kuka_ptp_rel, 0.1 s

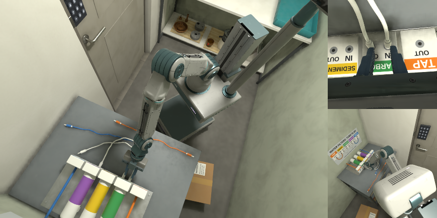R joints -3 45 22 105 11 -10 -32, 662 253 68, 57 37 -73, -56 83 -1, 27. Torso joints 524. Base. Camera 598 305 1004, -27 -26 -93, -85 52 10

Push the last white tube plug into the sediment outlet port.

PTP_REL {A1 -0.70, A2 -2.12, A3 -2.54, A4 1.53, A5 2.49, A6 -0.69, A7 1.48}
